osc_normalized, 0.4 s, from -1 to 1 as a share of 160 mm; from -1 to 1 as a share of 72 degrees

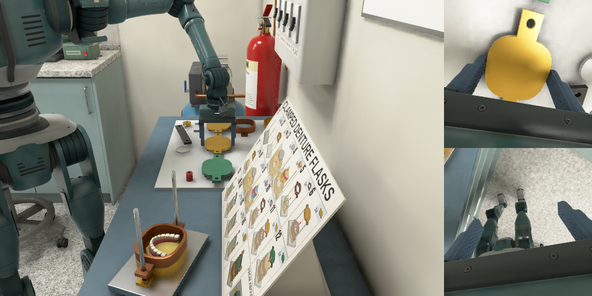R 378 -176 1225, 0 0 -100, 0 -100 0, 110. L 228 516 869, 1 -1 -100, -65 -76 0, 88. Base. Camera 1038 -150 1347, -69 58 -43, 65 76 0

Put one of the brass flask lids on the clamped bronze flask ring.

[0.000, 0.000, 0.000, 0.000, 0.000, 0.000, -1.00, 0.005, -0.005, 0.085, 0.000, 0.000, 0.000, -0.41, 0.000, 0.000, 0.000]
